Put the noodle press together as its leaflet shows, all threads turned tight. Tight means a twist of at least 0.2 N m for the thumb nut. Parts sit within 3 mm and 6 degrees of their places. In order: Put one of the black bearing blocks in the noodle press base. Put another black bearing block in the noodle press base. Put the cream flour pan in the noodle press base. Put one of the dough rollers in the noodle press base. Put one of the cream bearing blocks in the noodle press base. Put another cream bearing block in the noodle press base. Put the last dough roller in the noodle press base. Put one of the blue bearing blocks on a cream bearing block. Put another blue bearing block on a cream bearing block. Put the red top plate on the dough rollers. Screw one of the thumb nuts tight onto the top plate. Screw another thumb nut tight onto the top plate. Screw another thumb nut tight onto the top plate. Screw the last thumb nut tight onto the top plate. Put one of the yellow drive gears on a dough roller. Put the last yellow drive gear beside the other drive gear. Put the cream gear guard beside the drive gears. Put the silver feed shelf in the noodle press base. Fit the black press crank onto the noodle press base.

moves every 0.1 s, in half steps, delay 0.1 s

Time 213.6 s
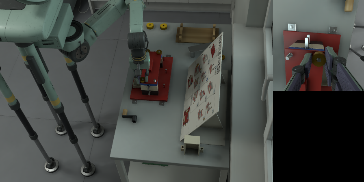C553 R466858532500600500404500528024e456811621

R499498502502616501500e501498498
R499498502500614500500e497494501
R501498503500614500500e496494503
R501498503500616500500e501502498
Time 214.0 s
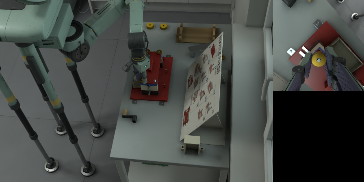C553 R466858532500600500459500591024e456811621

R501498503500616500500e500502500
R502498501501614498500e498492499
R503500499501614498500e501496498
R503500499500612500500e504504497
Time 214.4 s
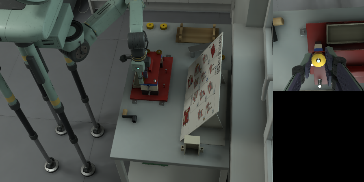C553 R466858532500600500540500592025e456811621

R502500501500572500500
R501498503500528500500
hold
hold
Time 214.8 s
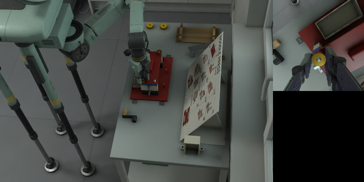C553 R466858532499600500567500574024e456812621

R502500501501500498512
hold
hold
hold
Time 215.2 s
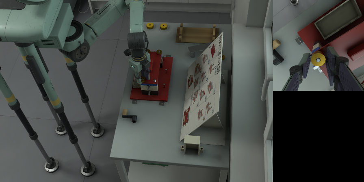C553 R466858532500600500567500574034e456812621

R500496500
R502478501500498500500
R506460506500492500500
R521458520500476500500e480472512
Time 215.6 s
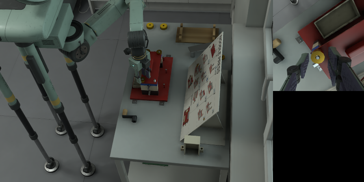C553 R466854533500600500566500575036e456811621

R542468536500456500500e469474524
R560482553500436500500e462480532
R573494567500420500500e459486534
R575506571500416500500e460488531
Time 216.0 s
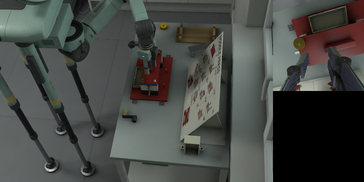C553 R479848544500600500526500597036e448805627

R576512573500414500500e463488526
R576516573501416498500
R574522572501416498500
R574524572501416498500
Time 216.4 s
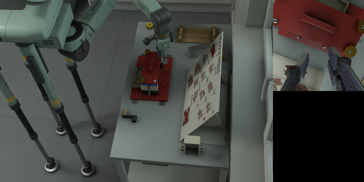C553 R495852560499600500462500592036e442803631

R577524572501416498500
R576524569501416498500
R579526568501414498500
R584526564501414498500
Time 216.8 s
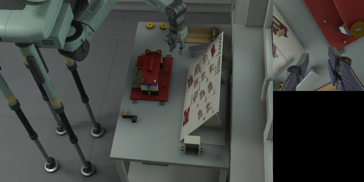C553 R512857575499600500414500552036e442803631

R589526558501412498500
R593526546501412498500
R599526536503412499500
R602524517503416499500
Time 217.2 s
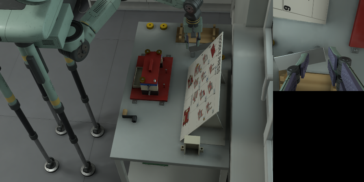C553 R532863586499600499401499488036e451805624

R606524503502420496500
R600522488502428496500
R591524479501438498500
R573540474501454498500
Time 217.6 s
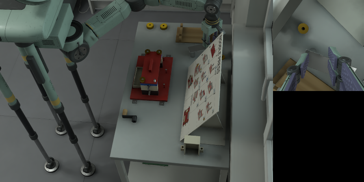C553 R551867586499600499419499442036e462809612

R556556476502466496500
R544556478502474496500
R533546481501482498500
R518526487501492498500
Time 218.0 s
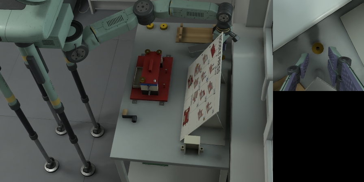C553 R562877582499600499436499423036e472817596

hold
hold
hold
hold
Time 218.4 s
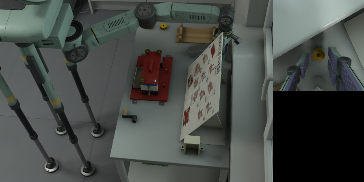C553 R564879581500600500437500422036e474819593

hold
R500512500
R500522500
R499526502
R499520502
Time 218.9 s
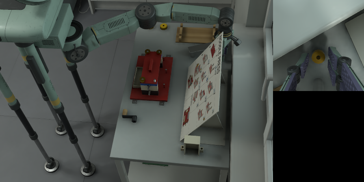C553 R564882581500600500437500422036e474821593

R500512500
hold
hold
R498500499500500500479
